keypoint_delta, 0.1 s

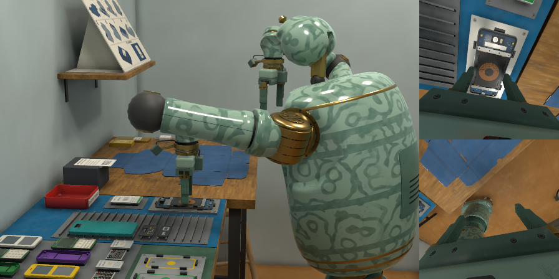R 204 315 1849, 0 100 0, 52 0 85, 110. L -60 514 1523, 0 100 1, 9 -1 100, 64. Base. Camera 548, 0 23 97, 100 -1 0

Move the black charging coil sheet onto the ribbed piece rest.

R500500500 L500505499501499500501499500 B500500500
